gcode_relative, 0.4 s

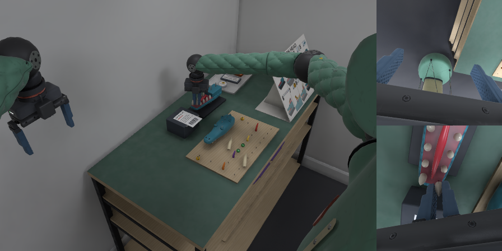R 877 -650 94, 0 0 -100, -90 -44 0, 11. L 783 115 499, 0 0 -100, 0 -100 0, 110. Base. Camera 153 374 1007, 46 -61 -65, -81 -58 -4

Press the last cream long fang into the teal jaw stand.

T1 G91 G1 X-0.1 Y0.4 Z-7.3 A0.0 B0.0 C0.0 S0.0
T2 G91 G1 X0.3 Y0.0 Z-0.2
